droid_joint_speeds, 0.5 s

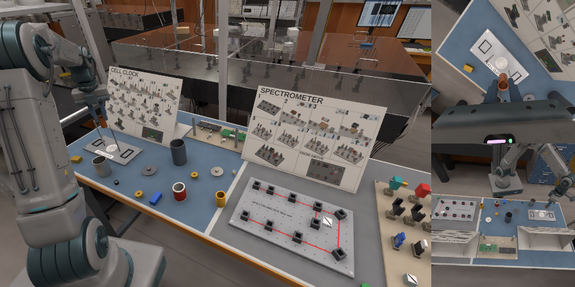R joints -28 24 1 89 0 68 -8, 522 247 173, -1 -1 -100, 59 -81 0, 22. Torso joints 493. Base. Camera -78 -333 595, 77 16 -62, 19 -98 -1

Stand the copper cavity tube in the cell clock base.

[-0.01, 0.21, 0.02, 0.13, -0.02, -0.33, 0.01, 0.85, 0.000, 0.000, 0.000, 0.000]
